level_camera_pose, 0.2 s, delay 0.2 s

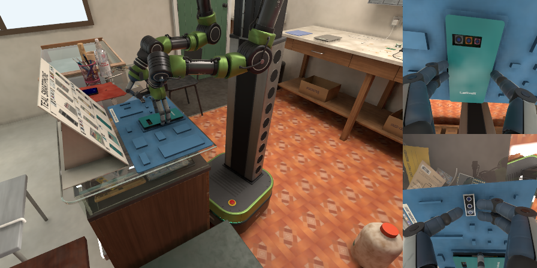R -294 475 958, -6 100 -3, 87 6 49, 22, tips 0 -20 130, 12 19 131, -12 19 131. L -178 471 782, 0 100 1, -49 -1 87, 76, tips 0 47 145, 12 -46 146, -12 -46 146. Base. Camera 501, -2 59 81, 100 3 0
R426619489494600497587506549022t500500500i500500500m500500500 L455618445500600501451499587076t500500500i500500500m500500500 B500500500

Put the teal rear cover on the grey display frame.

R427619489494600497587506549023 L455619446500600501451499587076t500501500i500499500m500499500
